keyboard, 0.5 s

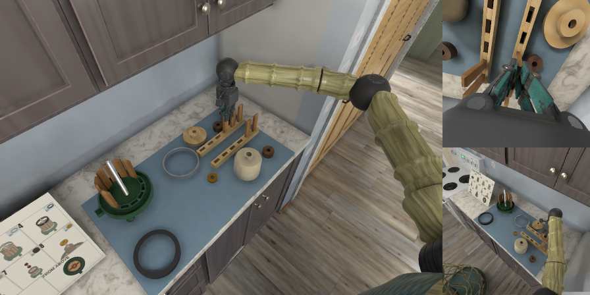R 27 780 811, 2 100 0, -72 1 69, 9. Base. Camera 923, 0 78 63, 100 0 0

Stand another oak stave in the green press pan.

> a7 r50 s9 e1 x9
